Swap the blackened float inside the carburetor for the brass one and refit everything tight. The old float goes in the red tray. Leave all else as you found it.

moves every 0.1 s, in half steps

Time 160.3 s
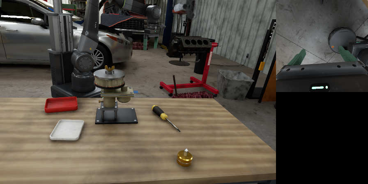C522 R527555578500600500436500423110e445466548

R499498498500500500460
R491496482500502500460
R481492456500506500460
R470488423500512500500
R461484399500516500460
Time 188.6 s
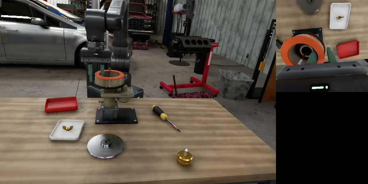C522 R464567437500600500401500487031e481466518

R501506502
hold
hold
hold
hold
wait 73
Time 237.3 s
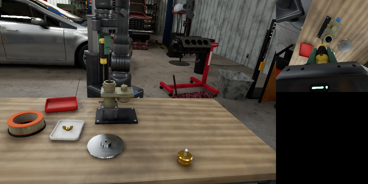C522 R470538445500600500566500425031e481464535

R499502503498390501500
R501496502500430500500
R500490500500480500500
R502490499500542500500
R503494501498590501500
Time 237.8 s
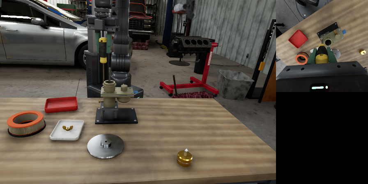C522 R470537445500600500596500472031e481464536

R503498501500610500500
R502498499500614500500
R501500497500616500500
R502500499500616500500
R500498500500614500500
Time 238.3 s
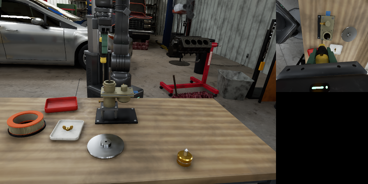C522 R470537444500600500515500401031e481464535

R499498498500614500500
R499498498500616500500
R498500501500616500500
R498500501500614500500
R498500501500614500500
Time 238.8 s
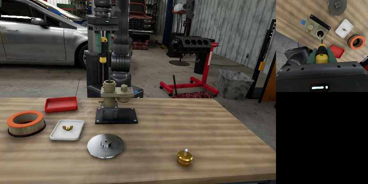C522 R470537444500600500421500439031e481464534

R499498503502616499500
R499498503500616500500
R499498503500616500500
R499500503500614500500
R499500503500614500500
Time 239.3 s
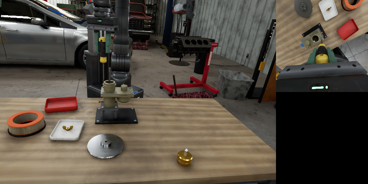C522 R469537444501600500408500540031e481464534

R500498504500616500500
R500498504500616500500
R500498504500616500500
R502498504500614500500
R502500504500606500500
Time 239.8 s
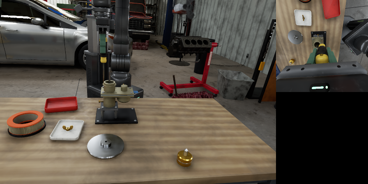C522 R469537445501600500481500598031e481464535

R502506504500568500500
R501512502498526501500
hold
hold
hold
